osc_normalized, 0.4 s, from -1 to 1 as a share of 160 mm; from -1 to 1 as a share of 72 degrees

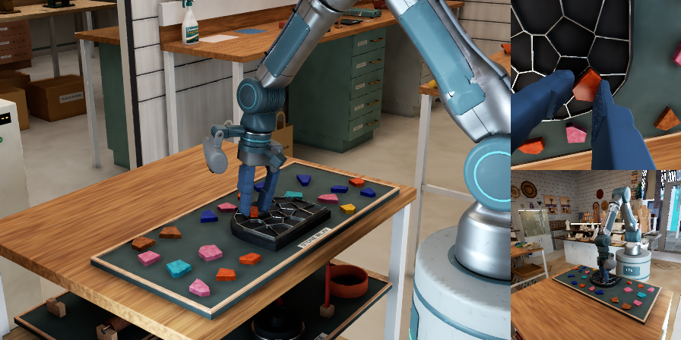R 547 -152 938, 10 9 -99, 70 71 14, 27. Base. Camera 134 1070 1516, 29 -89 -35, -95 -30 -1

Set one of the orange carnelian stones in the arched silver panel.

[0.003, -0.003, -0.028, 0.000, 0.000, 0.000, 0.64, 0.000, 0.000, 0.000]
